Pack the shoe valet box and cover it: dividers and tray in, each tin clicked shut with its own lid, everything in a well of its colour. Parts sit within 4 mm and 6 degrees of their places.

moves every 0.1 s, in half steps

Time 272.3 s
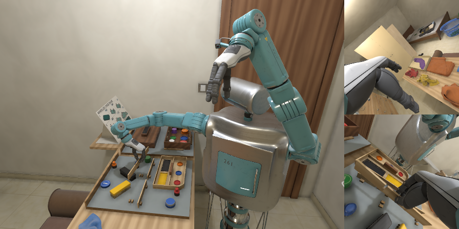C523 R451679501500600500596500472000t515537624i524552626m506553625e481635551 L532545383489598484554520582096t515512623i521394624m504394625e591561409

B500501448
B500501462
B499500479
hold
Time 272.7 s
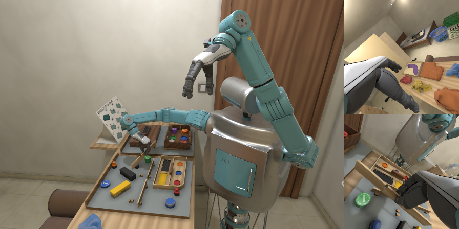C523 R456679521500600500591500459000t515537624i524552626m506553625e491635564 L519545393487598485565519573096t515512623i521394624m504394625e583561410

hold
hold
hold
hold
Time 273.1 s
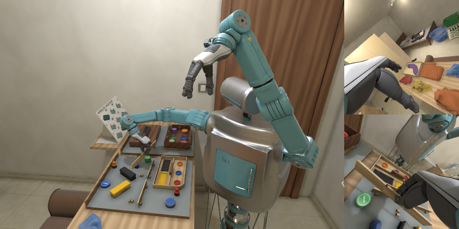C523 R456679521500600500591500459000t515537624i524552626m506553625e491635564 L520545392487598486565519574096t515512623i521394624m504394625e583561410

hold
R488500521500510500500
R474502544500520500500
R463504565500528500500
